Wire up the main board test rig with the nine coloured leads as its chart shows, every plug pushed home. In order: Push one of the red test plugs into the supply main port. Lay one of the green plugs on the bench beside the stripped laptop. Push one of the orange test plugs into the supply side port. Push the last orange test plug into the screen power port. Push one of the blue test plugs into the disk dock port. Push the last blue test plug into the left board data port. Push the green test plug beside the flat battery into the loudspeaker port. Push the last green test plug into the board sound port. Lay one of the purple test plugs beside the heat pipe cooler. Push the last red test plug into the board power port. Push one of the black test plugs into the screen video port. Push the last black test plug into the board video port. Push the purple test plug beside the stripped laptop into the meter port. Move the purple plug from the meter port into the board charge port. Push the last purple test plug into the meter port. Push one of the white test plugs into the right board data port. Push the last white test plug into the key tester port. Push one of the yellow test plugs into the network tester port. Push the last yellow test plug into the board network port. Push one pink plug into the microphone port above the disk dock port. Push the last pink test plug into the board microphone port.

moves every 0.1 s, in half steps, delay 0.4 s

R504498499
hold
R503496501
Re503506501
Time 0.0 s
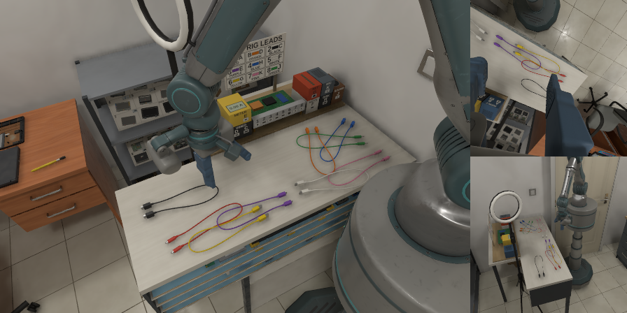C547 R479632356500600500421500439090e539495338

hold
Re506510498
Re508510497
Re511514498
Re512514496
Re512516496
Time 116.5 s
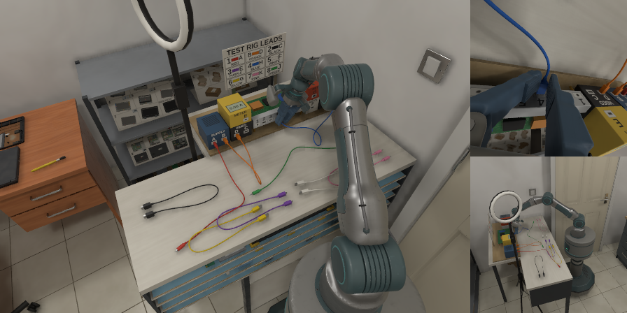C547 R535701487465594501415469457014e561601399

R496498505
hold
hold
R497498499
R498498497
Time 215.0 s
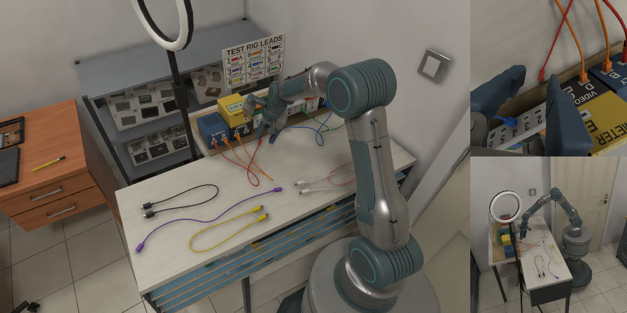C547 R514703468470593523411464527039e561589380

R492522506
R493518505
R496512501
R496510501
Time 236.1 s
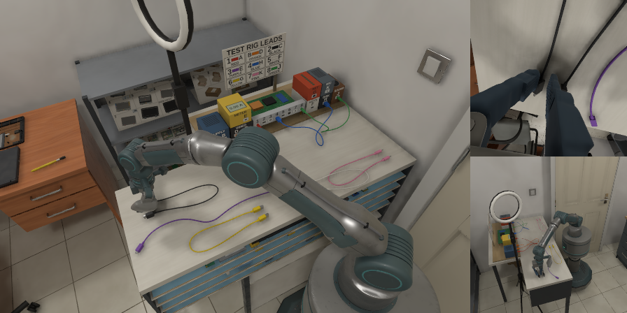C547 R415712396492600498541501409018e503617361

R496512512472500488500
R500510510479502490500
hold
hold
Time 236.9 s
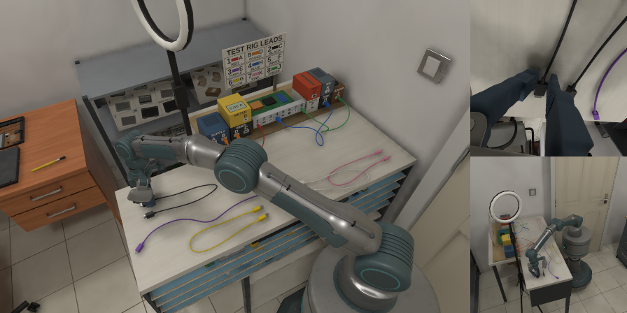C547 R414714398499599483541485410019e498631368

R502508503501498502491
R502508503501500502491
hold
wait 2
R502504503
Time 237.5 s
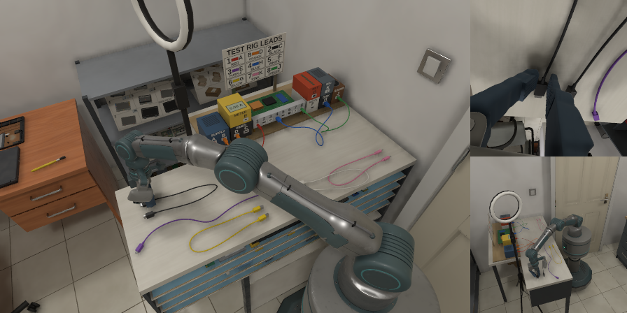C547 R414714398499599483541485410019e498631368

R502494503
R502478503
R503458501
R503448498
R505454497
R503470498
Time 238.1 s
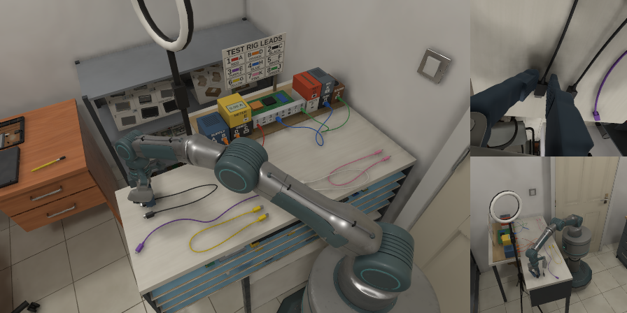C547 R413714399498599484541486410019e498630368

R503486498
hold
hold
hold
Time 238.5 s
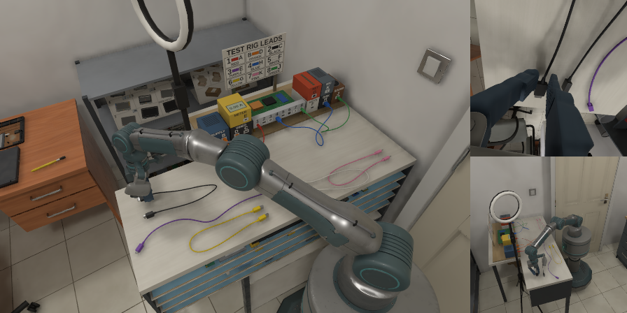C547 R414705399498599484541486410019e499628367

R524478503500510500500
R545456505500520500500
R567434510501530502500
R577428510500536500500
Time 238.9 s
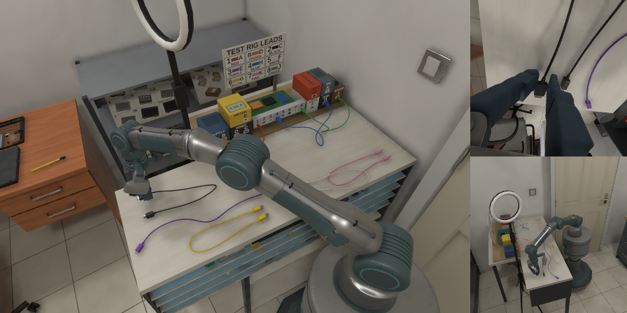C547 R413704399498599483541486410019e499628367

R584426513500538500500
R586430519500538500500
R589436524499538498500
R592444531499538498500
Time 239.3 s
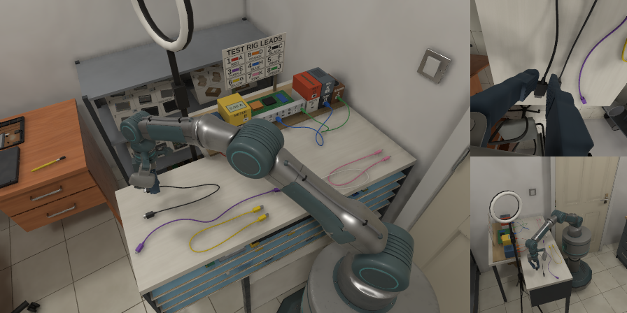C547 R425693401494599484522486403019e511610365

R595456539501538497500
R597464545502538499500
R597472550500536500500
R598476551500536500500
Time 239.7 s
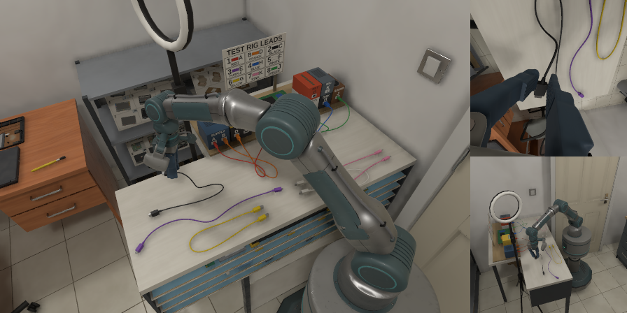C547 R441681405490599486497485401019e523598363

R597480552501536497500
R595484556501536497500
R591492561502536499500
R590502564500538500500
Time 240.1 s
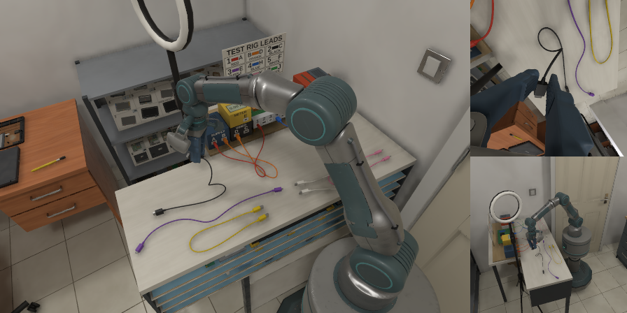C547 R464674417486598489467485407019e541586362

R586512569500538500500
R582520573502536499500
R577528573502536499500
R574530573502536499500
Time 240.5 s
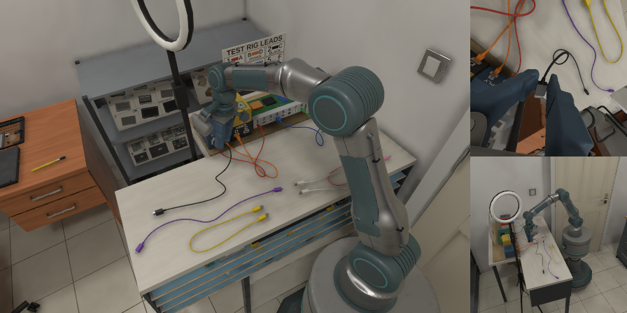C547 R480672429484598493446485417019e549584363

R572532572500538500500
R567540566498538501500
R544566543498528501500
R519590521499516503500
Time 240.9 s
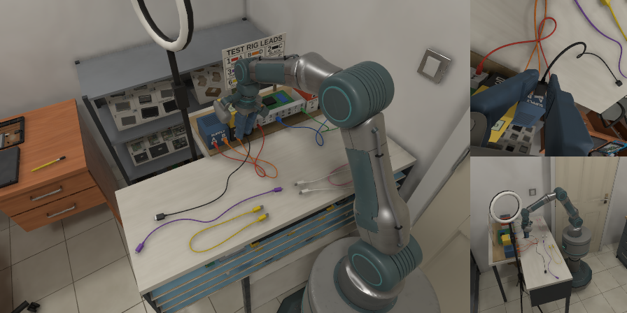C547 R499678446483598497423485438019e556585370

R496590519499508503500
R485574532
R482552537500502500500
R484530533
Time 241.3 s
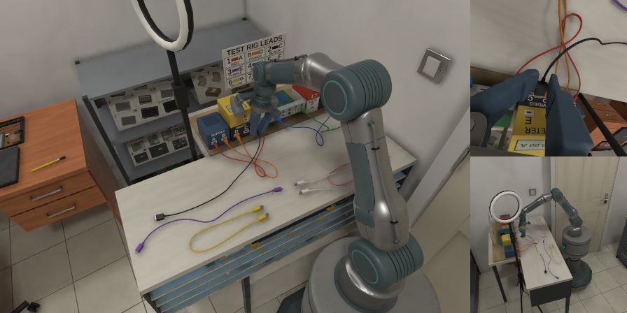C547 R509692457481598498412482455019e557589378

R491510518
hold
hold
R501498497
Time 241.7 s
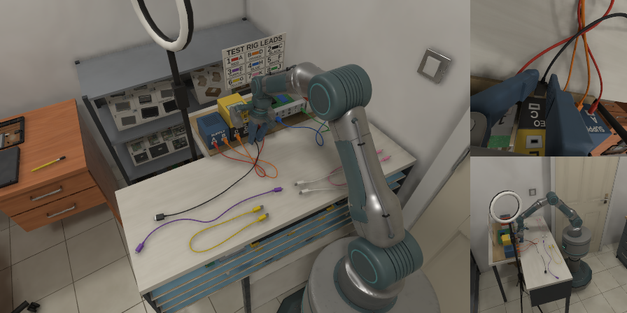C547 R505705464481598498412482457019e553597388

hold
R499498498
R499498498
hold
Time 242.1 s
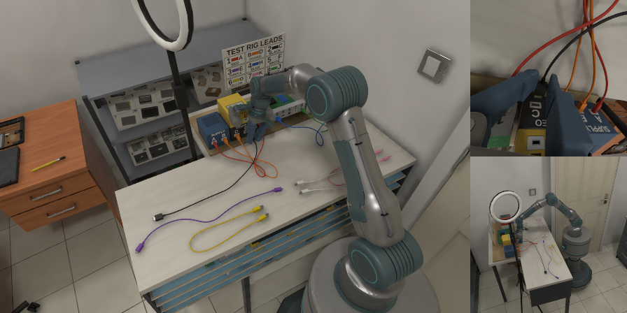C547 R505705465480598499412482457019e553598388

hold
R501498497
hold
R498496501
R497492509498502501500
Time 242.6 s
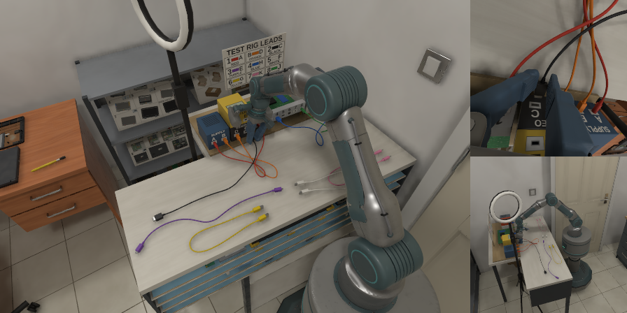C547 R505706465480598499412482457019e553598388

R496492515
R496494515
R495496511
R496496508503500501500
R496498508505500504500
R496498508508502504500
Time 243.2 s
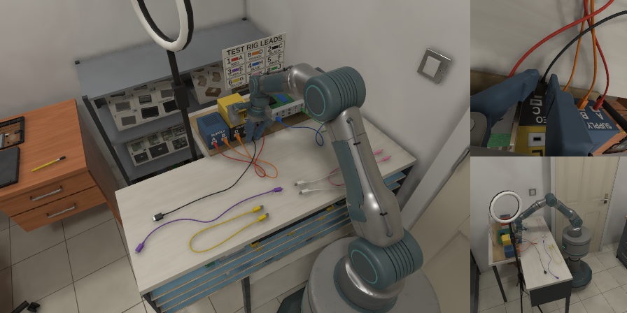C547 R504705467480598498411481458019e552600390

R497498507508502504500
hold
R499496503503500501500
hold
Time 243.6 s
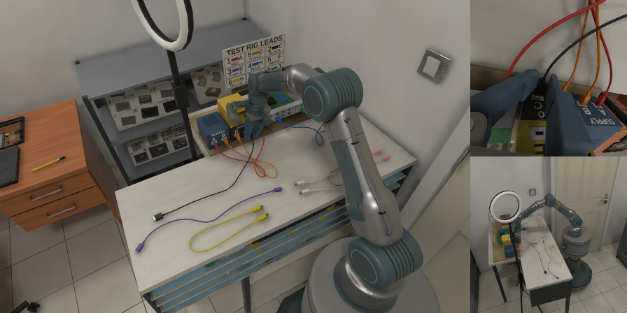C547 R503705469479598500411481458019e552600390

hold
R499496503500500507500
R498496504501500512500
R498496504506500498500
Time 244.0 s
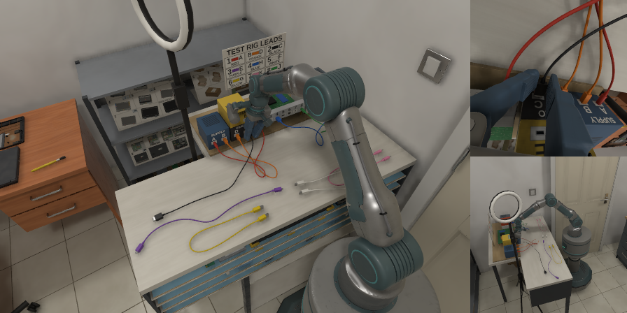C547 R502705470478597502411481458019e552599390

R499496506511502485500
R498496504509500492500
R498494504502500506500
hold
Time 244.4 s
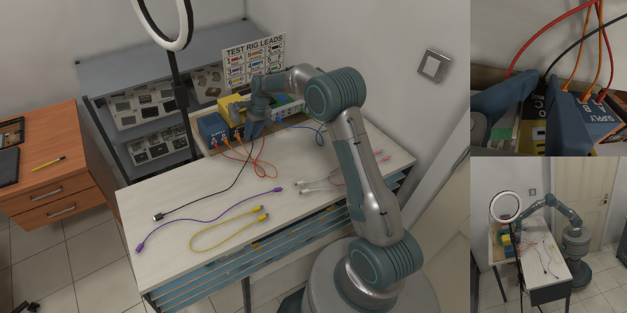C547 R502705470473596502412477458019e553599390

hold
R498494504503500501500
hold
hold
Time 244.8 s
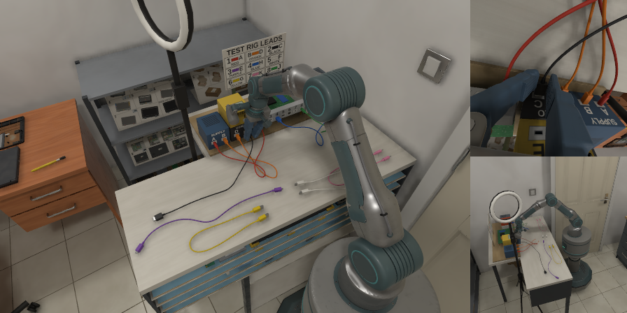C547 R502705470478597505411482458019e552599389

R499494506
R497494507504500502500
R495494511
R495494513
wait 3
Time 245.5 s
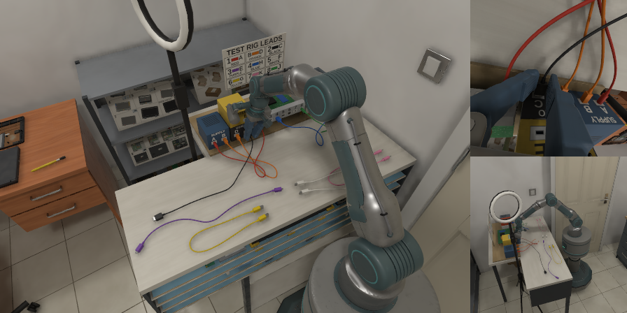C547 R502705470477597506411481459018e552599389

R500494500
R502494496
hold
hold
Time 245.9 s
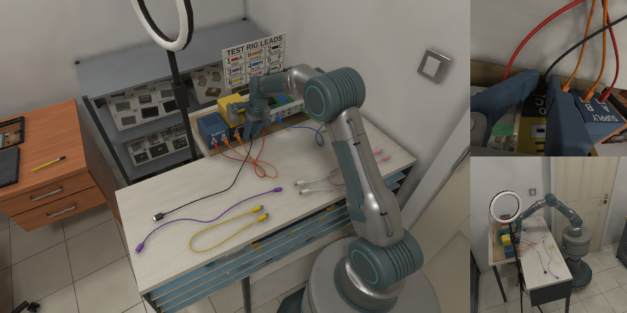C547 R502705471476597506411481458018e552599390

R502494496500500500510
R502494496500500500506
hold
hold
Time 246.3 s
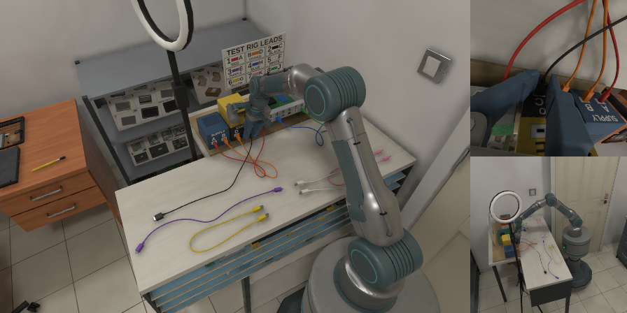C547 R502705471476597506411481458019e552599389

hold
R502488499
R503474498
R508460497
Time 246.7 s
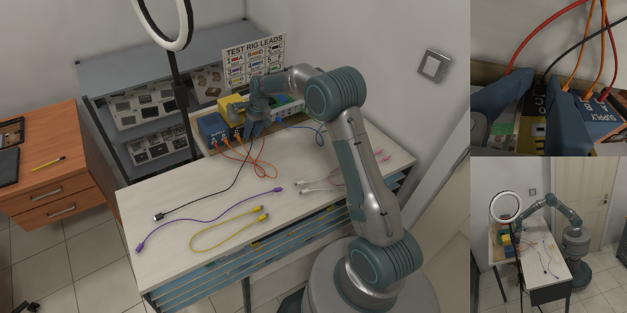C547 R502704471476597506411481458025e553598389

R514454488
R527454457
R537464431
R527478445
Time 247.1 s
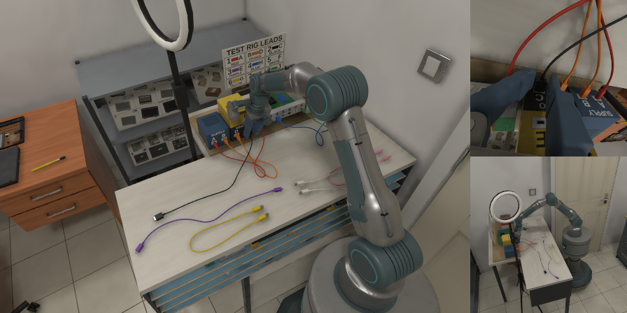C547 R503700471476597506411481458025e554597387

R511492478
hold
hold
R475494474501486497536
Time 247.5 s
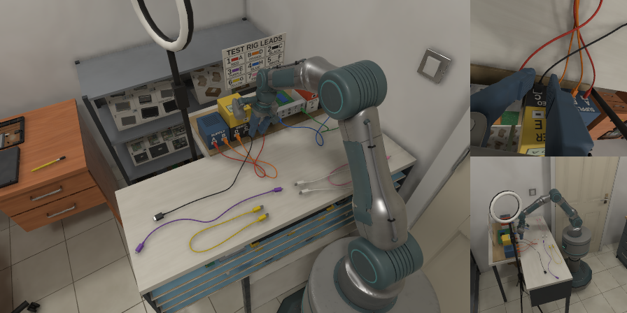C547 R508693461476597507411481458025e558590380

R448492446501470497500
R425490426501458494500
R417490419500454493500
R414490414500452493500
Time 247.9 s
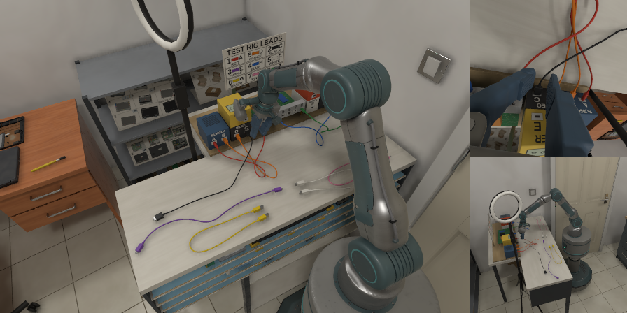C547 R507693459476597506413481455025e558588377

R414490414501452494500
R415488415502452496500
R415490415502452496500
R416496417501452494500
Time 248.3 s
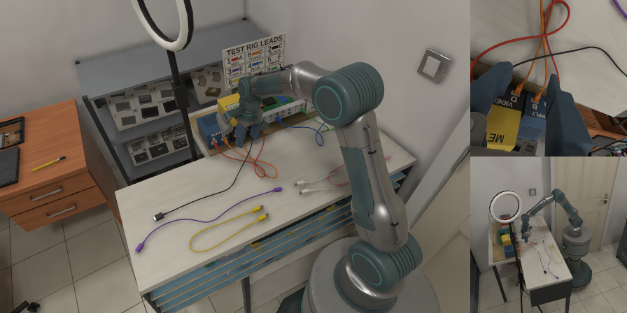C547 R490692442480598499431486429061e551587371

R414502418503452493500
R414510418504452495500
R416516417503452498500
R417520419503454498500
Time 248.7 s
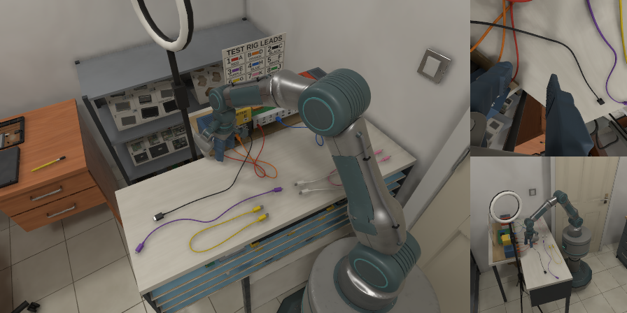C547 R472690424486599496460490409061e542587365

R418522420503454498500
R418524420504454499500
R420524422504454499500
R425522426504456499500
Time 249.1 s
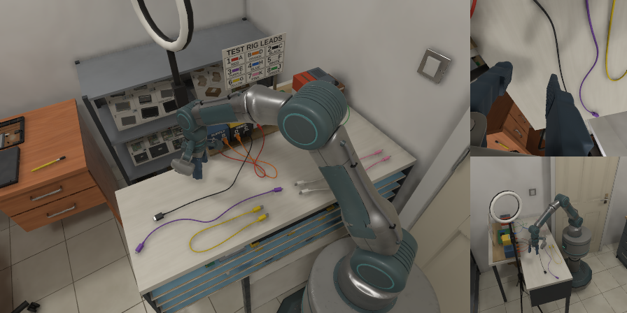C547 R453694407492600495493494400061e531591360

R429518432504460499500
R444514446504468499500
R460510460503478501500
R480504478501488502500
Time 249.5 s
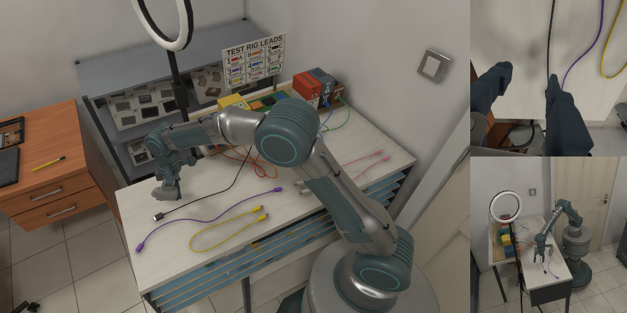C547 R436699390495600496527498404061e519598355

hold
hold
hold
R502498499
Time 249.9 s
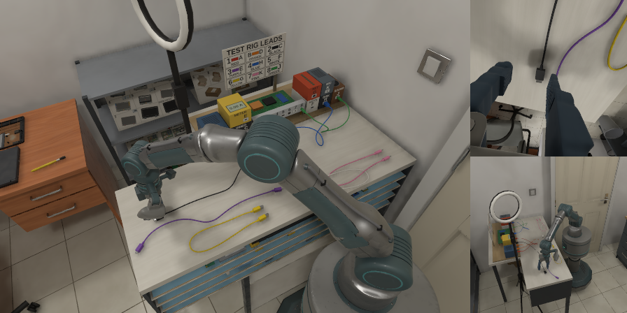C547 R426702381496600498544500410061e512602351

hold
hold
R504496499
hold
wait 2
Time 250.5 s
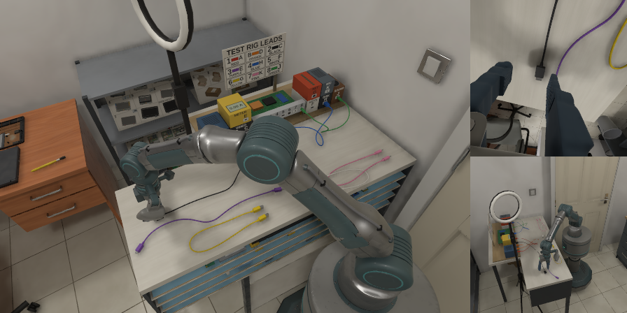C547 R426702381496600498544500410061e512602351

R506510508489496495464
R509524516480490489500
R508530522481490486500
R507524514485492489500
R507522503491494494500
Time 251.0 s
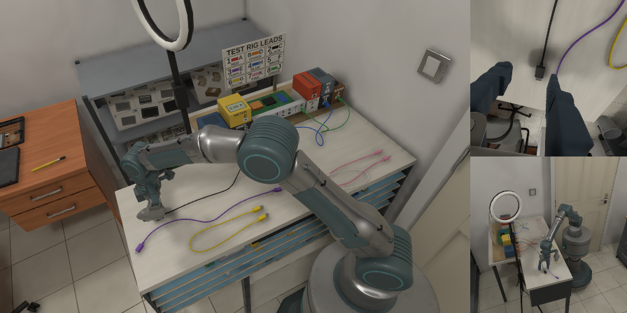C547 R426702381496600497544499410061e512603353

R506524498
R504522495
R502520496
R503514498
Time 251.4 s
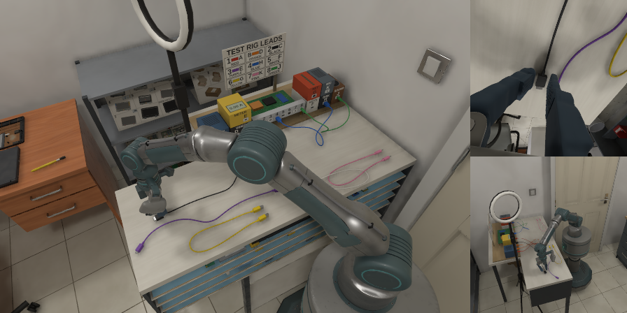C547 R427709385505599484549484414025e506612359

R503508498
R503504498
hold
hold
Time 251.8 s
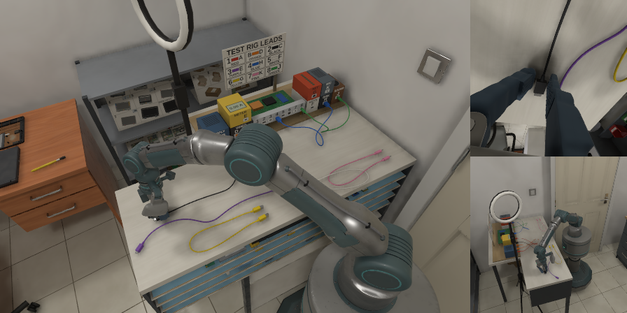C547 R428714384506599484550483415025e505614359

R503504498500500500476
hold
hold
hold
R503498498
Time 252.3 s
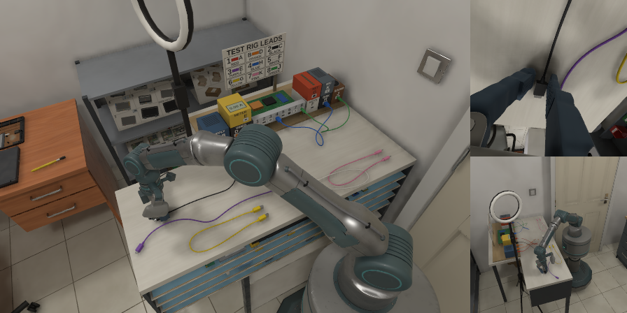C547 R428714384506599484550484415023e505614359

R503490498
R503474498
R504454499
R503450501
R503458501
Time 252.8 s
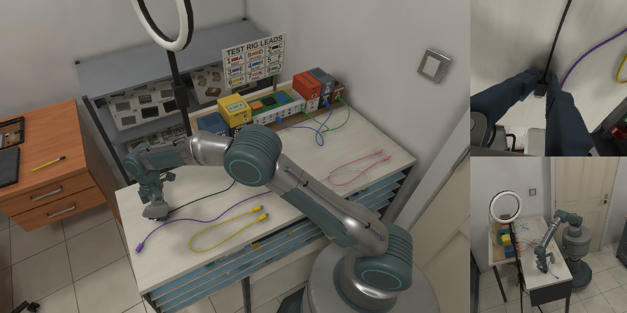C547 R428714384506599484550483415019e505613359

R502470499
hold
hold
hold
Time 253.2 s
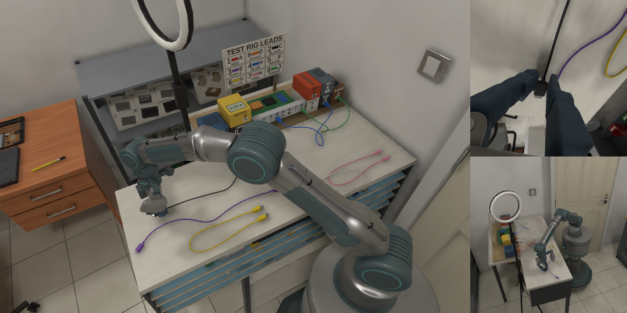C547 R428705384505599484550484415019e507610358

R524480510500508500500
R546462522500518500500
R569444533498524501500
R578438536500528500500
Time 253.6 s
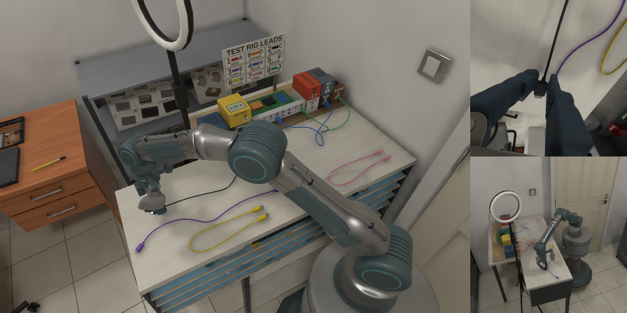C547 R428704384506599484550483415019e508610358

R583436540500530500500
R583438540499532498500
R587442542499532498500
R589446545501532497500
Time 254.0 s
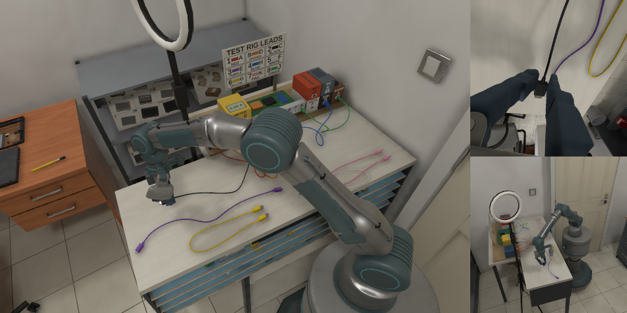C547 R440694391502599483535483408019e519599359

R592452546502532499500
R595460546502532499500
R598468547499534498500
R599474548499534498500
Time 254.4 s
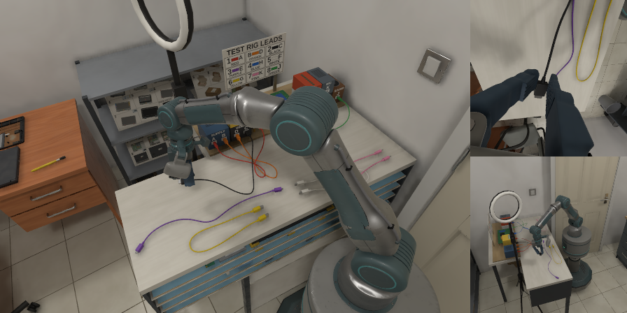C547 R458682400498598483513483402019e534589359

R597478550501534497500
R598478551502534499500
R598482554502534499500
R596488558502534499500
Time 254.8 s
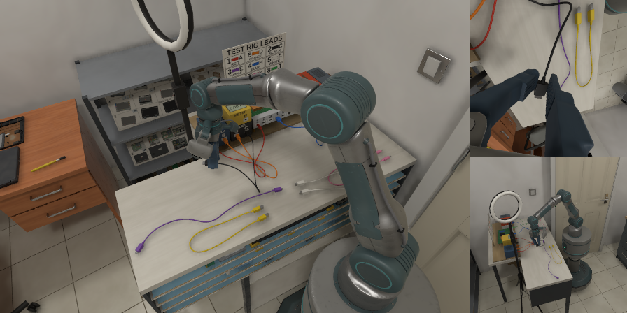C547 R478675410494598483488482402019e547583358

R590498564501536497500
R585506570501536497500
R579516576501536497500
R575524577502536499500
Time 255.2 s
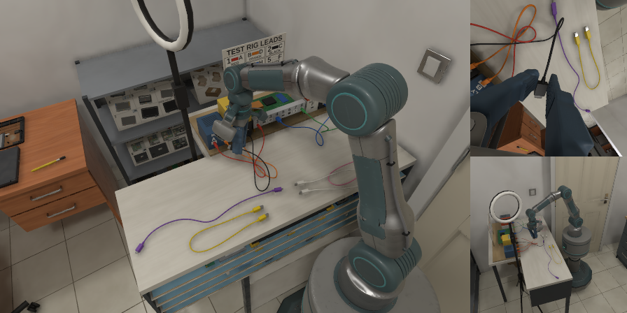C547 R498672422490598485464483408019e558579358

R572528579502536499500
R568530582502538499500
R563526585502540499500
R555528586500542500500
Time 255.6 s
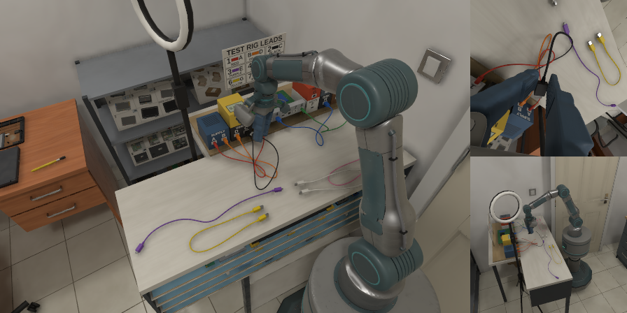C547 R515675439487598488441482422019e562581365

R531552573501540502500
R504578558499534503500
R485582549501522502500
R478570549501512502500
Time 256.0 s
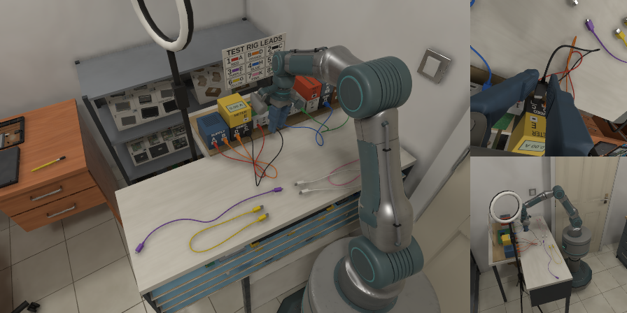C547 R528681457484598491420482442019e565586376

R477550545
R481532535
R488514518
R495502503502500499500
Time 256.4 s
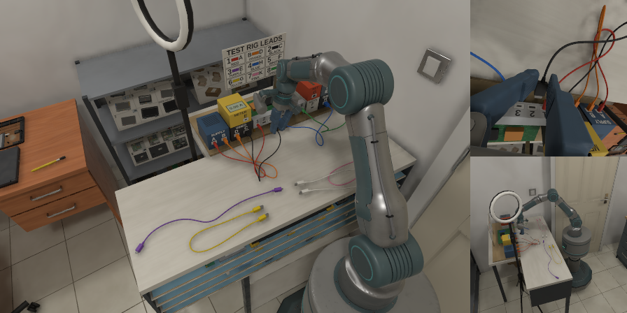C547 R527697469481598493412480458019e563595389

hold
hold
hold
hold
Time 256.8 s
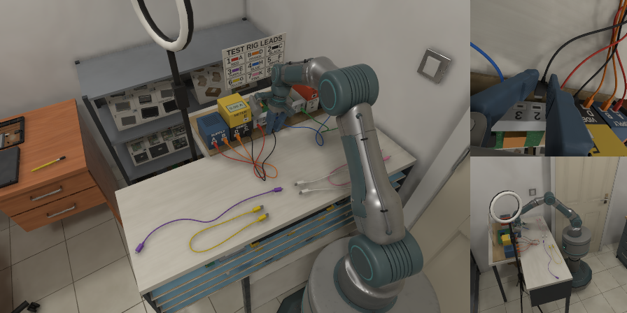C547 R525702474481598494411480458019e561600394

hold
R498498497
hold
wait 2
R496494508
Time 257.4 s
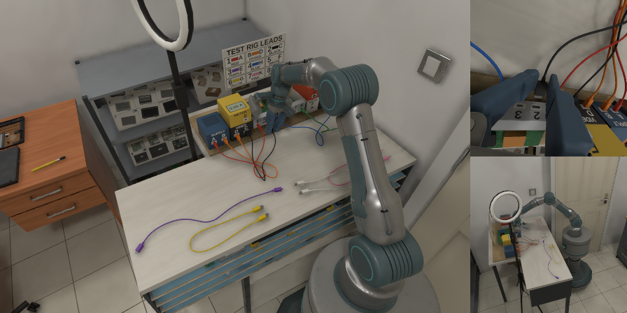C547 R525702474481598494411481458019e561600394

R490490517497500499500
R490492517
R493496515
R495498511
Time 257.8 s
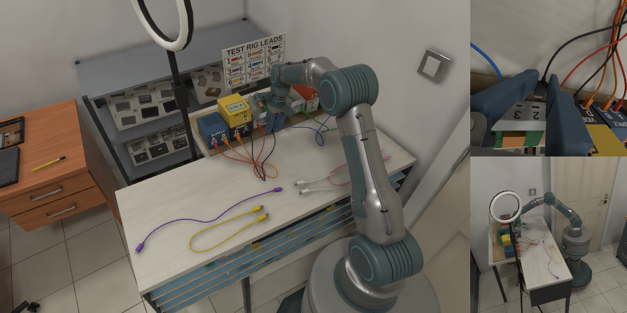C547 R524702474481598494411481458019e561600394

R496498508
R495496506
R495496506
hold
